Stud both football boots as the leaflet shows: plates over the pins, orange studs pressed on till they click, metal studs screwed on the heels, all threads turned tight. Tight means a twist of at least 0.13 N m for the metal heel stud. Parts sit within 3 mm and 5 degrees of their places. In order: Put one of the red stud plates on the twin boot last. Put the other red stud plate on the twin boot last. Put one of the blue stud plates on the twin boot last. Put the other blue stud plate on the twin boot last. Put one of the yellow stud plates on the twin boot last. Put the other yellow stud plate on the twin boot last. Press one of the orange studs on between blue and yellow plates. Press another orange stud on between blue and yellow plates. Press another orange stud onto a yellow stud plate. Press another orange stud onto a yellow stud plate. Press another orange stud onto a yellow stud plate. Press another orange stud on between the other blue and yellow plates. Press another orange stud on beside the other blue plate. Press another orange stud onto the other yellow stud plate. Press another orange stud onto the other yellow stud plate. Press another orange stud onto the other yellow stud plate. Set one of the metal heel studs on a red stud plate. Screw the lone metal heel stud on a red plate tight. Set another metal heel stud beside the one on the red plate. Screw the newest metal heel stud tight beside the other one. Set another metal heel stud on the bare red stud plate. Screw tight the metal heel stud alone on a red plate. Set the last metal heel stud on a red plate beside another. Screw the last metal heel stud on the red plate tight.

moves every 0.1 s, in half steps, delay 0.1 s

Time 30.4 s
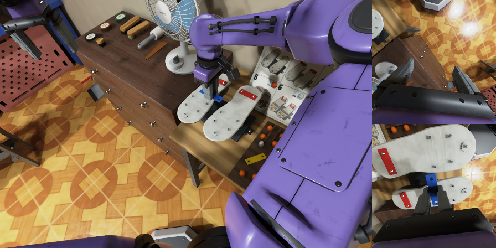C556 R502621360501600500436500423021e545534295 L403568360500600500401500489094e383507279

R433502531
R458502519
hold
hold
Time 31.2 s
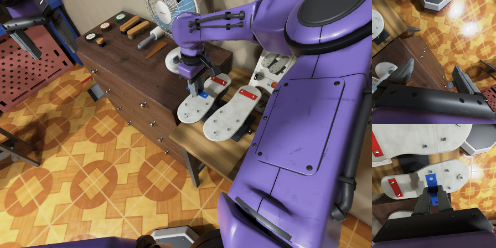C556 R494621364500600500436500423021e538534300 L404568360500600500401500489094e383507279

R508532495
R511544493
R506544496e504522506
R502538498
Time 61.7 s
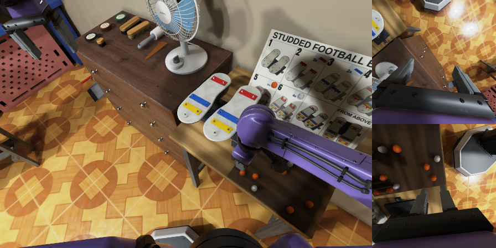C556 R528650308500600500436500424031e576567245 L404568360500600500401500489094e383507279

R505566492
hold
hold
hold
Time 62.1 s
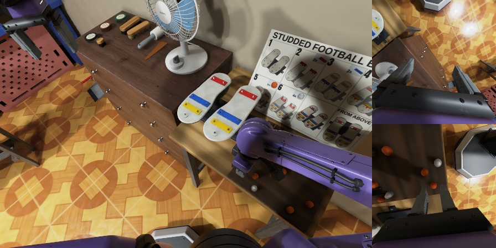C556 R528658307500600500436500423031e576565249 L404568360500600500401500489094e383507279

hold
hold
R500514502
R500528504
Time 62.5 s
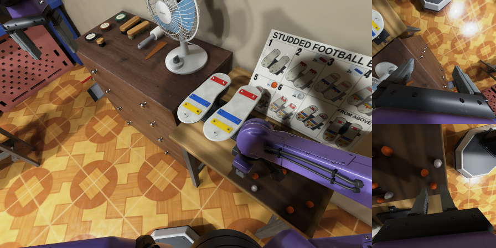C556 R528658307500600500436500424031e576565249 L404568360500600500401500489094e383507279

R500538504
R500540502
R500536500
R500530500
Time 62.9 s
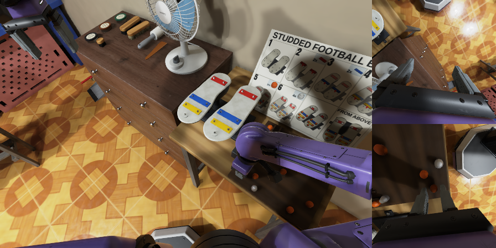C556 R528664307500600500436500424031e575562256 L404568360500600500401500489094e383507279

R500520500
hold
hold
R500500500500500500469
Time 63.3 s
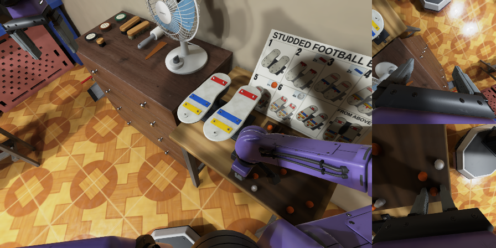C556 R528667307500600500436500423031e574561259 L404568360500600500401500489094e383507279

hold
hold
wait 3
R500482500
R500462500
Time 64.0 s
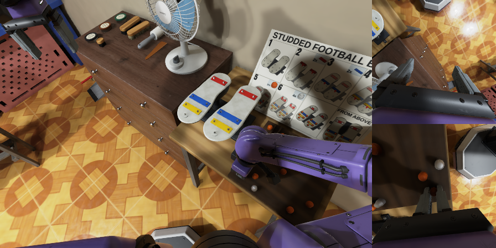C556 R528667307500600500436500423017e574561259 L404568360500600500401500489094e383507279

R498434504
R496414506
R491392513
R484378521
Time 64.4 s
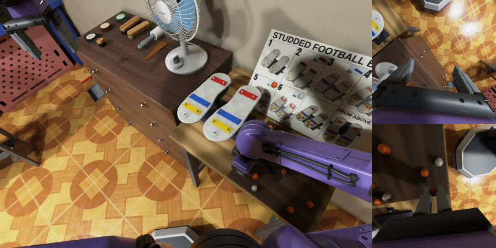C556 R528659308500600500436500424017e576564251 L404568360500600500401500489094e383507279

R477370532
R471372544
R461380559
R452390573
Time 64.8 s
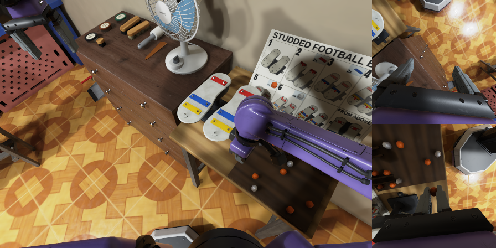C556 R525639312500600500435500424017e576565248 L404568360500600500401500489094e383507279

R443404586
R434418597
R430438605
R425454613
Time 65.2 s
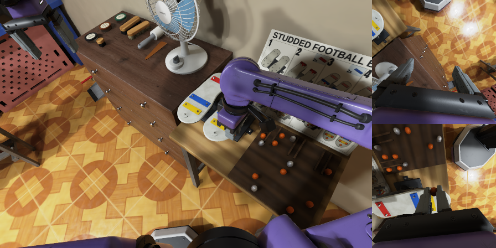C556 R517623325500600499436500423017e573553264 L404568360500600500401500489094e383507279

R423472616e417436618
R419484618e407454613
R419498620e402472607
R421508616e400492599
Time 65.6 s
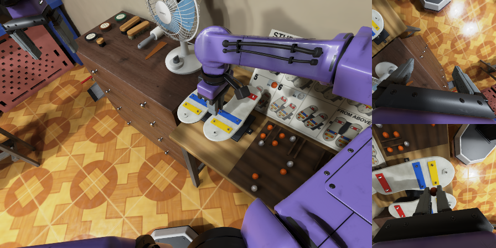C556 R506617343501600499435499424017e560541283 L404568360500600500401500489094e383507279

R434514597
R448516578
R452518571
R457522569
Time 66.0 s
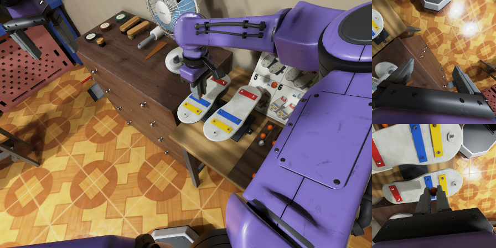C556 R494619360500600499436499423017e543540299 L403568360500600500401500489094e383507279

R466518554
hold
R493506513
hold
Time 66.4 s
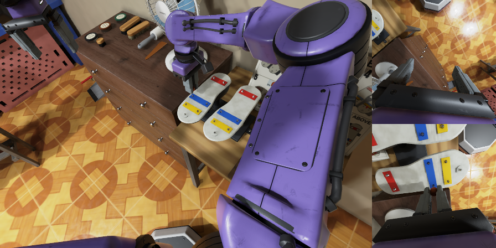C556 R489621368500600499436499423017e536542303 L403568360500600500401500489094e383507279

hold
hold
hold
R500516500
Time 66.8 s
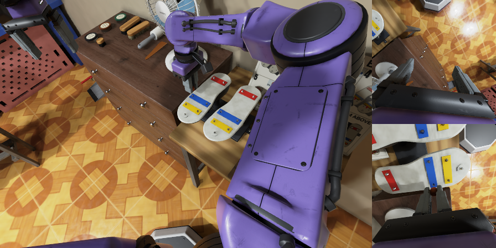C556 R489622368500600500436500423017e536542304 L404568360500600500401500489094e383507279

R500530500
R500538500
R500538500
R500532500
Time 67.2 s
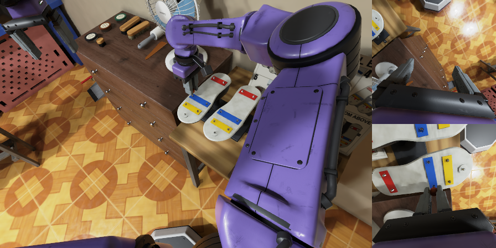C556 R489626368500600500436500424017e535544305 L404568360500600500401500489094e383507279

R500526500e502516502
R500520500
R500518500
R500514500
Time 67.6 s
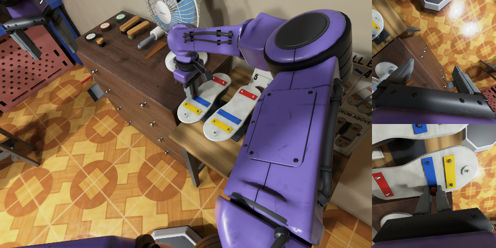C556 R489630369500600500436500423017e535546305 L403568360500600500401500489094e383507279

R500514500
hold
R500512498
R500504498
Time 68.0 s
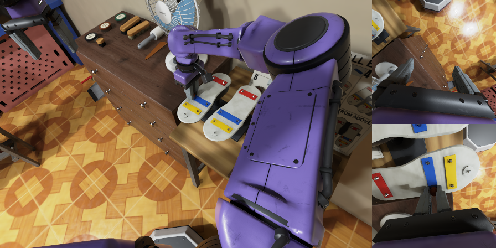C556 R489631369500600500436500423017e535546305 L403568359500600500401500489094e383506279

R500496498
R500494498
hold
hold
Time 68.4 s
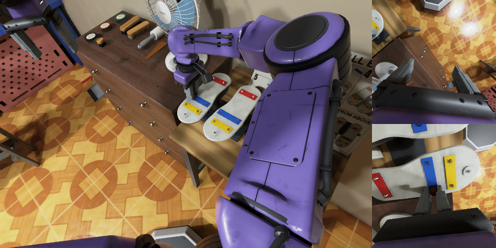C556 R489631369500600500436500423017e535546305 L404569360500600500401500489094e383507279

hold
R500494500500500498511
hold
hold
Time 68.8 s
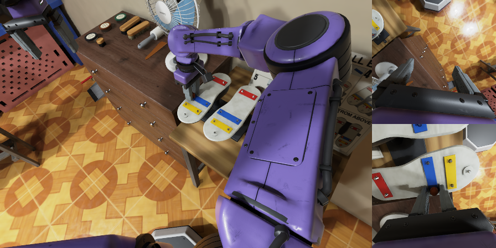C556 R489630369500600500436500423028e535546305 L404568360500600500401500489094e383507279

R500500498500500500500
R500492500
R500476500
R504454494
